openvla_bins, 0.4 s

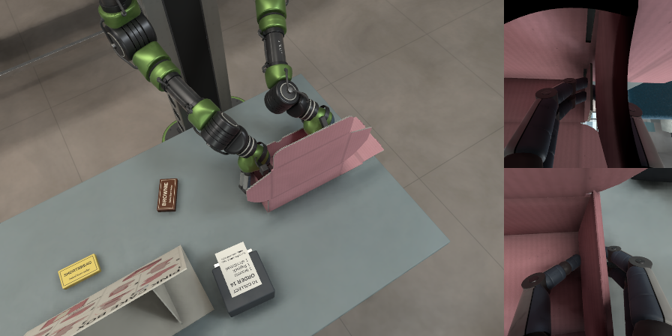R 27 73 1081, 20 86 48, -88 37 -30, 15, tips 0 -17 142, 12 16 144, -12 14 144. L 233 -30 1111, 41 86 29, 87 -47 16, 0, tips 0 7 144, 12 -7 146, -12 -7 146. Base. Camera 1004, -4 -48 -87

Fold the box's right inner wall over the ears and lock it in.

127 128 128 128 128 128 0 128 127 128 128 129 129 128 130 129 128 128 128 128 128 128 0 128 128 128 128 128 128 128 128 128 128 128 128
